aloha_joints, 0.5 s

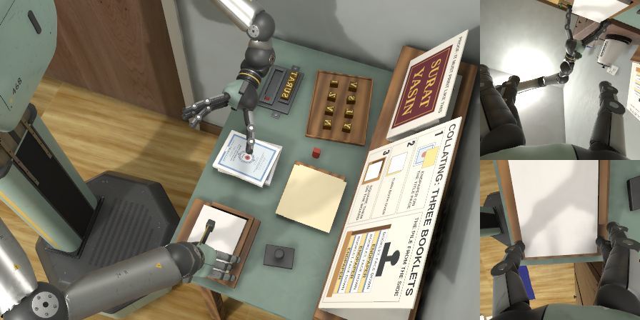R joints 70 39 -110 88 -41 -2 141, 498 -157 48, 2 32 -95, 99 -11 -1, 114, tips 0 -68 146, 23 78 145, 0 64 148, -23 82 144. L joints 43 45 -67 75 -53 56 -64, 478 101 221, -15 -98 -12, 97 -12 -22, 126, tips 0 76 145, 23 -102 129, 0 -74 147, -23 -102 129. Torso joints 908. Base. Camera 738 -511 1413, -15 42 -90, 96 27 -4
[0.747, 0.794, -1.164, 1.306, -0.920, 0.976, -1.115, 1.00, 0.000, 0.076, 0.145, 0.023, -0.102, 0.129, 0.000, -0.074, 0.147, -0.023, -0.102, 0.129, 1.218, 0.688, -1.926, 1.531, -0.722, -0.038, 2.468, 0.91, 0.000, -0.068, 0.146, 0.023, 0.078, 0.145, 0.000, 0.064, 0.148, -0.023, 0.082, 0.144, 0.908, 0.000, 0.000, 0.000]

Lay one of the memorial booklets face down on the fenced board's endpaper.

[0.747, 0.793, -1.165, 1.305, -0.920, 0.977, -1.116, 1.00, 0.000, 0.076, 0.145, 0.023, -0.102, 0.130, 0.000, -0.074, 0.147, -0.023, -0.102, 0.130, 1.184, 0.659, -1.926, 1.475, -0.696, -0.032, 2.445, 0.80, 0.000, -0.061, 0.148, 0.023, 0.078, 0.145, 0.000, 0.053, 0.150, -0.023, 0.081, 0.144, 0.908, 0.000, 0.000, 0.000]
